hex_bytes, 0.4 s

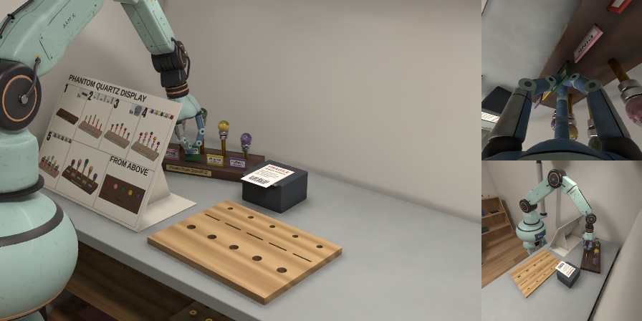R -127 615 1578, 20 98 -1, 30 -6 95, 0, tips 0 -9 146, 5 4 145, -4 3 145. Base. Camera 683, 0 38 92, 100 -1 0

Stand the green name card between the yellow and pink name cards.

82A8008467FF83C804B72800800800800800800800800800800800800
